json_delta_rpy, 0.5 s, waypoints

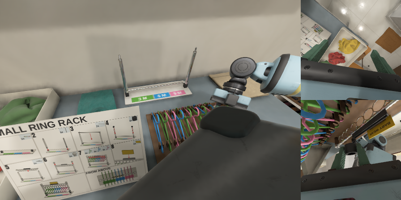R 220 -397 157, -28 60 -75, -91 -42 0, 29. L 314 443 461, 0 0 -100, 0 100 0, 110. Base. Head -37 47. Camera 189 -48 538, 54 -41 -73, -61 -80 0

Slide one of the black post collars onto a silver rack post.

{"right": {"position": {"x": 143.1, "y": 134.9, "z": 66.1}, "rotation": {"roll": 0.6, "pitch": -0.1, "yaw": -20.6}, "grip": 0.00}, "left": {"position": {"x": -0.1, "y": 0.0, "z": 0.2}}}
